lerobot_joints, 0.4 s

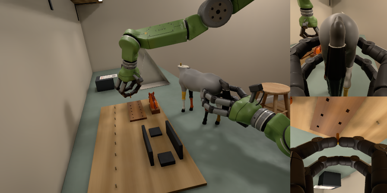R joints 22 30 18 36 140 83 117, 612 -484 73, 13 -33 -93, 93 36 0, 0, tips 19 -8 130, 18 7 130, -18 5 129, -18 -5 129. L joints -29 8 -16 68 143 -74 -22, 374 -183 123, 19 -96 18, -98 -20 0, 58, tips 19 37 146, 18 -37 146, -18 -35 146, -18 36 146. Torso joints 837. Base. Camera 733 260 359, -24 -89 -38, -94 31 -12
{"right_j1.pos": 22.1, "right_j2.pos": 30.3, "right_j3.pos": 18.3, "right_j4.pos": 36.0, "right_j5.pos": 139.9, "right_j6.pos": 83.4, "right_j7.pos": 116.6, "right_grip.pos": 0, "right_thumb_x.pos": 18.8, "right_thumb_y.pos": -8.4, "right_thumb_z.pos": 129.7, "right_index_x.pos": 18.4, "right_index_y.pos": 7.4, "right_index_z.pos": 130.0, "right_middle_x.pos": -18.4, "right_middle_y.pos": 5.3, "right_middle_z.pos": 128.8, "right_ring_x.pos": -18.4, "right_ring_y.pos": -5.4, "right_ring_z.pos": 129.2, "left_j1.pos": -29.4, "left_j2.pos": 7.7, "left_j3.pos": -15.9, "left_j4.pos": 67.7, "left_j5.pos": 143.3, "left_j6.pos": -73.6, "left_j7.pos": -22.2, "left_grip.pos": 46, "left_thumb_x.pos": 18.7, "left_thumb_y.pos": 36.9, "left_thumb_z.pos": 145.7, "left_index_x.pos": 18.4, "left_index_y.pos": -36.8, "left_index_z.pos": 146.3, "left_middle_x.pos": -18.4, "left_middle_y.pos": -35.5, "left_middle_z.pos": 146.3, "left_ring_x.pos": -18.4, "left_ring_y.pos": 35.7, "left_ring_z.pos": 145.5, "t1.pos": 836.8, "forward.pos": 0.0, "left.pos": 0.0, "turn_left.pos": 0.0}

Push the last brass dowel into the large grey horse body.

{"right_j1.pos": 20.2, "right_j2.pos": 5.3, "right_j3.pos": 41.7, "right_j4.pos": 52.5, "right_j5.pos": 130.9, "right_j6.pos": 103.9, "right_j7.pos": 108.2, "right_grip.pos": 0, "right_thumb_x.pos": 18.9, "right_thumb_y.pos": 0.3, "right_thumb_z.pos": 124.5, "right_index_x.pos": 18.4, "right_index_y.pos": -6.4, "right_index_z.pos": 121.6, "right_middle_x.pos": -18.4, "right_middle_y.pos": -5.7, "right_middle_z.pos": 121.2, "right_ring_x.pos": -18.4, "right_ring_y.pos": 7.1, "right_ring_z.pos": 121.5, "left_j1.pos": -29.3, "left_j2.pos": 7.3, "left_j3.pos": -15.3, "left_j4.pos": 68.0, "left_j5.pos": 142.4, "left_j6.pos": -73.0, "left_j7.pos": -21.9, "left_grip.pos": 34, "left_thumb_x.pos": 18.4, "left_thumb_y.pos": 7.7, "left_thumb_z.pos": 137.3, "left_index_x.pos": 20.4, "left_index_y.pos": 5.2, "left_index_z.pos": 132.3, "left_middle_x.pos": -16.4, "left_middle_y.pos": 7.5, "left_middle_z.pos": 129.3, "left_ring_x.pos": -17.4, "left_ring_y.pos": -7.4, "left_ring_z.pos": 126.5, "t1.pos": 836.7, "forward.pos": 0.1, "left.pos": -0.1, "turn_left.pos": 0.0}
